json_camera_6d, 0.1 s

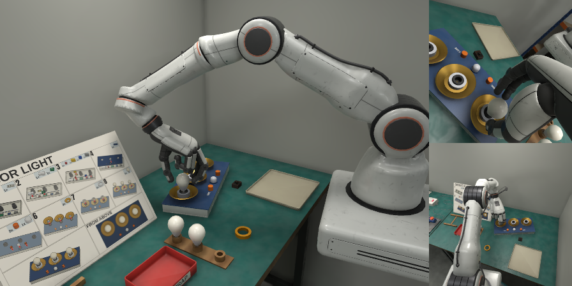R -103 110 1044, 1 93 37, 100 -2 3, 55, tips 21 28 177, 34 104 178, 9 105 178, -14 58 85, -32 58 77. Base. Camera 594, -1 -93 -37
{"arm": {"position": [-0.103, 0.110, 1.044], "rotation": [-0.030, -0.371, 0.928, 1.000, -0.016, 0.026], "gripper": 0.055, "thumb": [0.021, 0.028, 0.177], "index": [0.034, 0.104, 0.178], "middle": [0.009, 0.105, 0.178], "ring": [-0.014, 0.058, 0.085], "little": [-0.032, 0.058, 0.077]}, "base": [0.000, 0.000, 0.000]}

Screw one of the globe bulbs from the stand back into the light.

{"arm": {"position": [-0.104, 0.110, 1.044], "rotation": [-0.440, -0.336, 0.833, 0.898, -0.176, 0.404], "gripper": 0.053, "thumb": [0.022, 0.029, 0.177], "index": [0.034, 0.104, 0.178], "middle": [0.009, 0.105, 0.178], "ring": [-0.014, 0.058, 0.088], "little": [-0.030, 0.056, 0.082]}, "base": [0.000, 0.000, 0.000]}
